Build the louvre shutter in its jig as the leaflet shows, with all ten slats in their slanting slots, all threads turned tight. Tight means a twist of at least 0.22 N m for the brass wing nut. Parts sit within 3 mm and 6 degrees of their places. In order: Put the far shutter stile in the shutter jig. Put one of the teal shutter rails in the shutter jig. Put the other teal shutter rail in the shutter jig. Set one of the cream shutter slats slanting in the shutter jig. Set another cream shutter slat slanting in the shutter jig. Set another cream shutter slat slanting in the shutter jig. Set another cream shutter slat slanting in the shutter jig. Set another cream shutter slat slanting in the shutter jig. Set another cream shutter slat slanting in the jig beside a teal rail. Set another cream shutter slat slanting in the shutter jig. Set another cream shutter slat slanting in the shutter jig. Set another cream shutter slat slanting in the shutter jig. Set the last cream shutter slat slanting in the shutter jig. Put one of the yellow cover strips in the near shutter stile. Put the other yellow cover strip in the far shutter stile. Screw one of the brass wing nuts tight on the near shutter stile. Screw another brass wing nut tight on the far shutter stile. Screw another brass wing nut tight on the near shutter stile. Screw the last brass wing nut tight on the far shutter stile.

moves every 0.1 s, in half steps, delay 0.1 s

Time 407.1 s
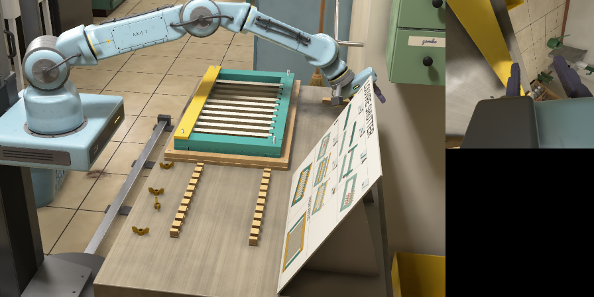C529 R596685641561578486576437483050e487622651

hold
R511512498
R521524494
R523530492
R514522495
R492514500501500507500
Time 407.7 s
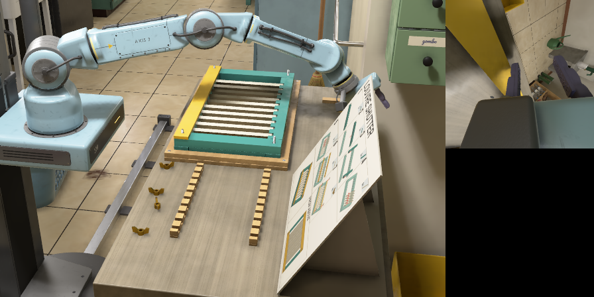C529 R600690640561578486576437483050e489633648

R467506506504500516500
R456498508505500523500
R454502510506500527500
R453504508507500531500
R450504508507500531500
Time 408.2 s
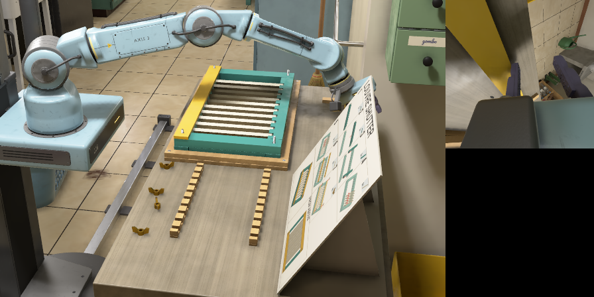C529 R591692641545588490586453480050e488626648

R453502508506500530500
R453498508506500527500
R473484503504500516500
R492470500501500507500
R489474502501500510500
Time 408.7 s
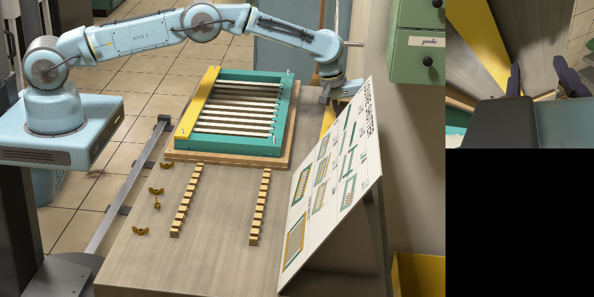C529 R581690643526596494594474479050e488623647

R472488505504500516500
R457492510505500523500
R450490511506500527500
R456492511506500524500
R466494507505500520500
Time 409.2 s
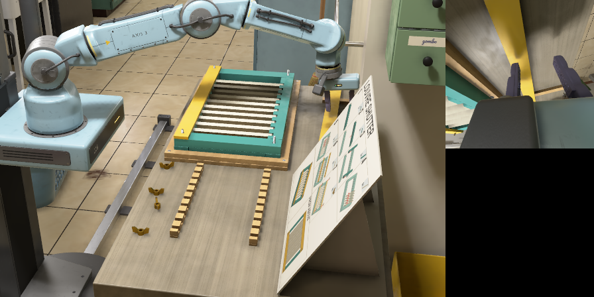C529 R571686645507600498597492478050e487620647

R480498505502500511500
hold
hold
hold
hold
R506512500
